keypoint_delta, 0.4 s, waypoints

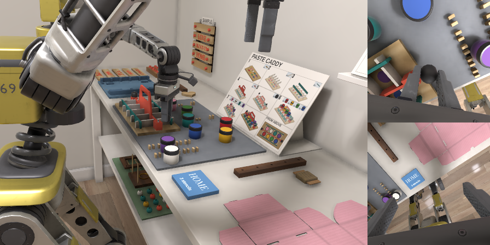R 146 80 647, 0 100 0, 4 0 -100, 110. L -37 403 1057, 0 100 0, -33 0 -94, 26. Base. Camera 487, 2 37 93, 100 -6 0

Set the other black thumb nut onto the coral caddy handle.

R500500500500500500500500500 L472502537511500524484500476 B500500500
